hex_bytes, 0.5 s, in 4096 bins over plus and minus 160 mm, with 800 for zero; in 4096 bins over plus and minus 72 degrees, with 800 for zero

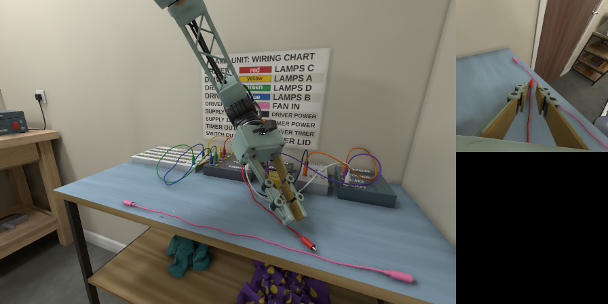R 145 266 417, 31 60 -74, -92 -1 -40, 23. Camera 1155, 0 29 96, 100 0 0

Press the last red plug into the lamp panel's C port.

8557F19EA7F3803809DDF
